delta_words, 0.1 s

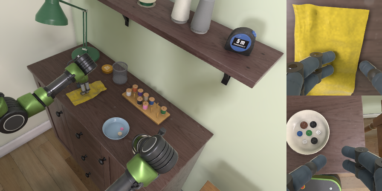R 86 701 381, 25 93 26, 73 -1 -68, 22, tips 0 -20 145, 12 19 147, -12 19 147. L -245 806 792, -2 100 2, -62 -3 78, 37, tips 0 47 145, 12 -7 147, -12 -7 147. Camera 823, 6 72 70, 100 -8 0

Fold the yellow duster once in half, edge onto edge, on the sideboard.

R right 0 open 1t500500500i500500500m500500500 L left 3 away 1 tipaway 0 open 1t500500500i500500500m500500500
